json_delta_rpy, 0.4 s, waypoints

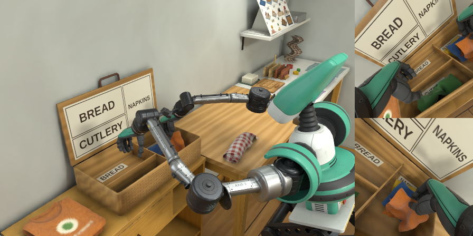R 682 83 911, -6 1 -100, 100 0 -6, 0, tips 16 38 124, 19 53 126, 2 49 126, -13 47 122, -28 49 109. L 635 349 992, 0 0 -100, -99 14 0, 42, tips 15 -18 125, 21 -75 125, 4 -75 126, -12 -76 122, -28 -78 109. Base. Camera -155 1133 1712, 53 -71 -46, -80 -60 0

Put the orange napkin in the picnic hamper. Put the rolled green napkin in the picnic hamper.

{"right": {"position": {"x": 17.7, "y": 1.1, "z": -18.2}, "rotation": {"roll": -0.2, "pitch": -2.4, "yaw": 0.0}, "thumb": {"thumb_x": 2.1, "thumb_y": 24.2, "thumb_z": -10.3}, "index": {"index_x": 1.0, "index_y": -14.7, "index_z": -6.1}, "middle": {"middle_x": 2.6, "middle_y": -8.7, "middle_z": -4.8}, "ring": {"ring_x": 0.0, "ring_y": 0.3, "ring_z": -0.1}, "little": {"little_x": 0.1, "little_y": 0.8, "little_z": 0.0}}, "left": {"position": {"x": 0.1, "y": 0.2, "z": -0.3}, "rotation": {"roll": -0.3, "pitch": 0.4, "yaw": 0.0}, "thumb": {"thumb_x": 0.1, "thumb_y": 0.3, "thumb_z": 0.0}, "index": {"index_x": 0.0, "index_y": -0.6, "index_z": 0.2}, "ring": {"ring_x": -0.2, "ring_y": -0.1, "ring_z": 0.2}, "little": {"little_x": 0.2, "little_y": 0.9, "little_z": 0.4}}, "base": {"forward": 0.0, "left": 0.5, "turn_left": 0.0}}
